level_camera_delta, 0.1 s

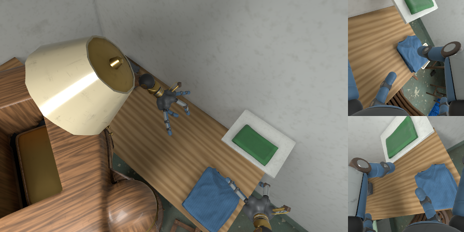R 454 1132 239, 26 64 72, -35 76 -55, 70, tips 0 -45 179, 146 0 158, 0 45 179, -146 0 157. L 111 1172 678, 69 67 -27, 62 -74 -25, 73, tips 0 46 179, 146 0 157, 0 -46 179, -146 0 157. Base. Camera 2520, 5 87 49, 100 -6 0

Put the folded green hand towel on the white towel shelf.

done
